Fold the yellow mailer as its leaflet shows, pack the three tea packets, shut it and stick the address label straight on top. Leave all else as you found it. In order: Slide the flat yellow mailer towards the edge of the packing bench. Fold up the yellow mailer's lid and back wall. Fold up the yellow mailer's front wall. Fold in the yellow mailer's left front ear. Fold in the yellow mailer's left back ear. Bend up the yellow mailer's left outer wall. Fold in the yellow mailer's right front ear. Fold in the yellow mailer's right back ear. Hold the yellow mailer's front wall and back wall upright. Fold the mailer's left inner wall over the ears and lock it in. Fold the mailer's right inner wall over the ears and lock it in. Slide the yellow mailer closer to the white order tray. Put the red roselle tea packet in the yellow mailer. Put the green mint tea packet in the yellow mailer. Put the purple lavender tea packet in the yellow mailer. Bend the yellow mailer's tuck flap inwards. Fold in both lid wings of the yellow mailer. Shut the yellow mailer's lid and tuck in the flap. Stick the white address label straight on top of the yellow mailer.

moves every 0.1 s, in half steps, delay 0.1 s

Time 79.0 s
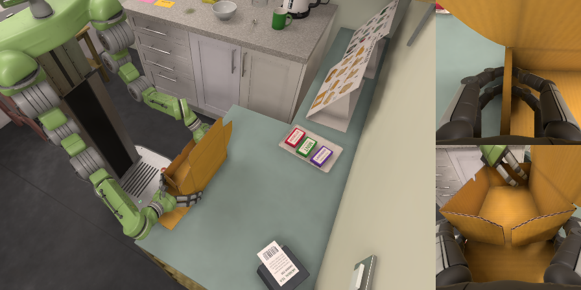C554 R454740374548537579586500448126t518413637i518589636m482585639r482415639e371703379 L491739414560572465448502414005t519510645i518489645m482485644r482512641e399710487

Rt500501501 Lm500506498
Lt499493499i501512497
Rt500500501 Lt499494498i501512496m500503499
Ri500498502 Li501512496
Lt500495498i501510497m500502499
Rm500493503 L500518500498500498500t500498499i500504499m500501499
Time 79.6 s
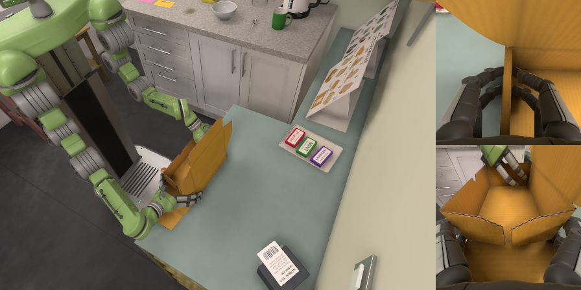C554 R454740374548537579586500448126t518412638i518589636m482585639r482415639e371703379 L491739414559573466448502414005t518509646i518489645m482487643r482513642e399710487

Rr500509504 L502518500496500496500t500501500i500499500m500499500r500501500
Rt500501500i500496502 L502518500497502494500i500499500m500499500r500502500
L502518500495500491500t500502500i500499499m500498500r500503500
L504518500493500489500t500503500i500498500m500498500r500504501
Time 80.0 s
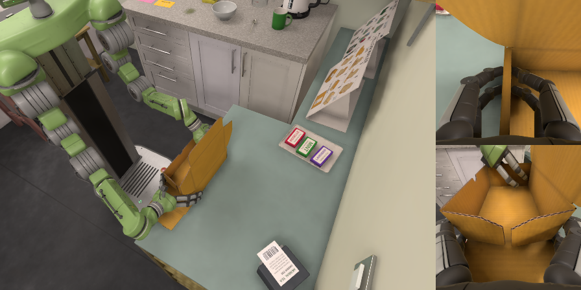C554 R454739374548537579586500448126t518412637i518589637m482585639r482415639e371703379 L491739414560571464448502415008t518511646i518486646m482486643r482513642e399710488

Rt499501500 L504520500493500487500t500506500i500494500m500494501r500506501
L504520502493500487500t500510501i500491501m500491502r500509503
L502522502493500487500r500508503
Rt500501500 Lt500506501m500496502
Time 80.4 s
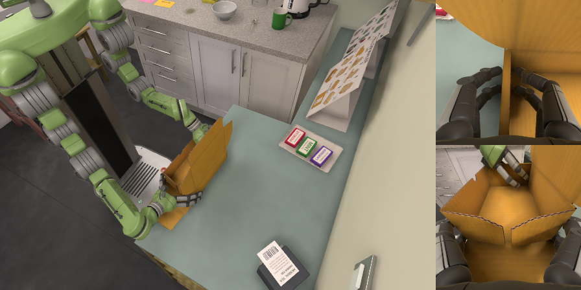C554 R454739374548537579585500448126t518413637i518589636m482585639r482415639e371703379 L492738413563568462448501415023t518519646i518480646m482479645r482520644e398711489

hold
Lr500499501
Rt501500500 Lr500499501
Ri500496501
hold
Rt500497498i500500499m500496502r500505502 Lt500497500i500502500m500501501r500499501
Rt500492494i500506498m500504499r500497498 L504522504t500494500i500505500m500504500r500496500
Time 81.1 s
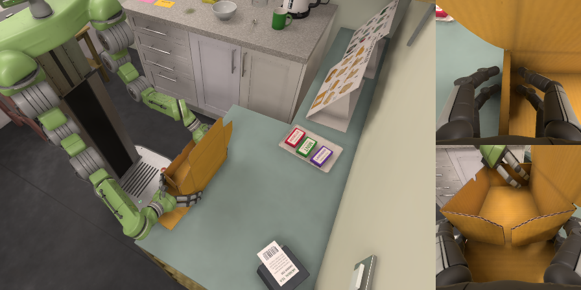C554 R454740374548537579586500448126t519413637i518588636m482585639r482415639e371703379 L492738413563567462447501415029t518523647i518477647m482477646r482523646e397711489

Rt500491493i500509496m500507497r500494496 L504518504r500495500
Rt500494497i500509496m500508496r500492495 L504516504t500494500i500505500m500505500r500495500
R500498500i500503498m500508495r500492495 L502512502t500494500i500505500m500505500r500495500
R491492487r500494496 L502508502t500494500i500505500m500505500r500495500
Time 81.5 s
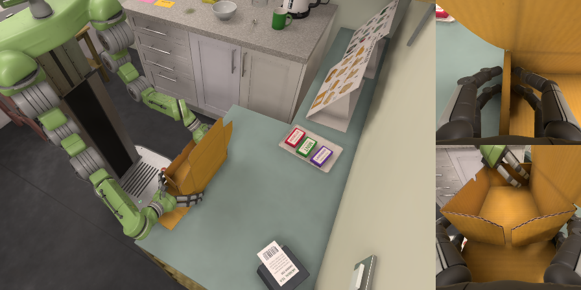C554 R454740374548537579586500448126t519404631i518597632m482592636r482409635e371703379 L492738413564567462448502415017t518515647i518482647m482481647r482518647e397712489

R481484470r500496498 L502506502t500494500i500505500m500505500r500495500
R474478459 L500506502t500494500i500505500m500505500r500495500
R472476457r500498499 Lt500499500i500505500m500505500r500495500
R474478459 Lt500500499i500501500m500505500r500495500
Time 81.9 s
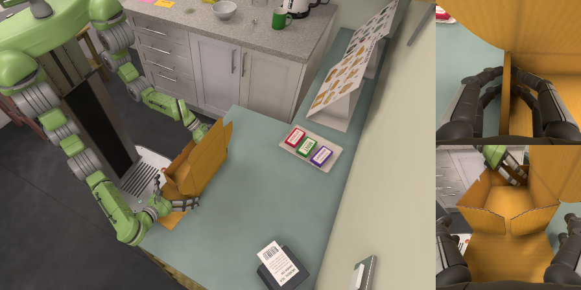C554 R450736368548537579586500448126t519404632i518596633m482596633r482404633e371701377 L492737413565566462448502415007t518510648i518486647m482486647r482513647e397712489

R476480463 Lm500500499r500495500
R482486476 Lt500493497i500509496m500507497r500494497
R493494491 Lt500479490i500528485m500526486r500475486
Lt500469481i500543470m500542471r500461471
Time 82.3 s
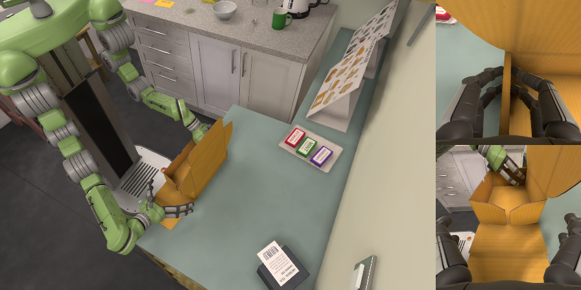C554 R446733361548537579586500448126t519404632i518596633m482596633r482403632e370697372 L492737413565566462448502415006t518509647i518488647m482488646r482509646e397712489

Lt500466476i500547463m500546464r500456465
hold
Lt500467477m500545465r500458466
R498498502
R498496504
hold
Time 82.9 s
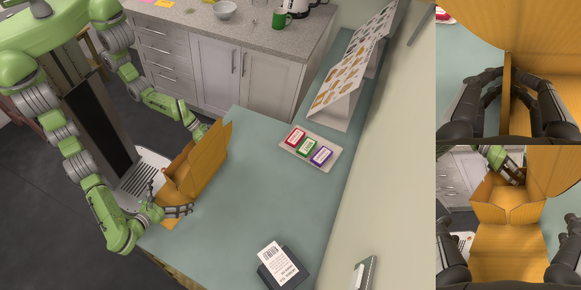C554 R445733361548537579586500448126t519404632i518596633m482596633r482403632e370697372 L492737413565566462448502415002t518508646i518489646m482489646r482508645e397712489

hold
hold
R496492498499508508500t500507505i500494503m500496502r500505503
R493484491501516514500t500513509i500489507m500490506r500511507
R489480489500522518500t500513510i500488509m500489507r500512508
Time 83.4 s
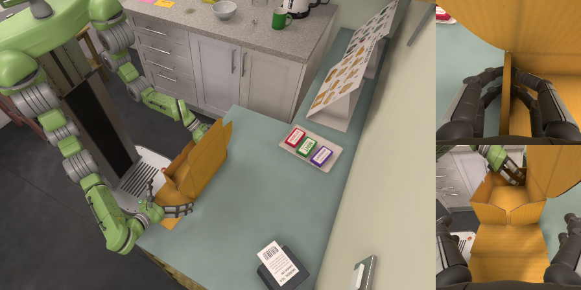C554 R445732361549539578585502447126t519405633i518595633m482595633r482404633e369697373 L492737413565566462448502415002t518508646i518489646m482489646r482508645e397712489

R489480491500522518500t500511508i500488508m500490507r500510507
R491480491498520518500t500510506i500488507m500488507r500511507
R493480491500520518500t500510504i500487506m500488507r500512507
R491480491500520518500t500509503i500489504m500488505r500513505
